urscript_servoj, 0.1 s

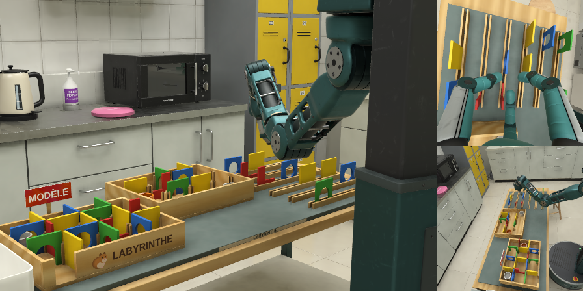R joints 6 47 85 -20 -87 162, 636 -166 162, 0 -46 -89, -100 8 -4, 34, tips 0 -25 153, 22 12 153, -22 13 152. Torso joints 586. Base. Camera -803 723 486, 88 -42 -20, -43 -90 0
servoj([0.1077, 0.8187, 1.4916, -0.3456, -1.5108, 2.8211])
rq_move(197)
set_thumb([0.000, -0.025, 0.153])
set_index([0.022, 0.012, 0.153])
set_middle([-0.022, 0.013, 0.152])
set_torso([0.586])
set_base([0.000, 0.000, 0.0000])

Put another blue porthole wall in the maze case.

servoj([0.0903, 0.8707, 1.3754, -0.2673, -1.4534, 2.8125])
rq_move(196)
set_thumb([0.000, -0.026, 0.152])
set_index([0.022, 0.012, 0.152])
set_base([0.000, 0.000, 0.0001])
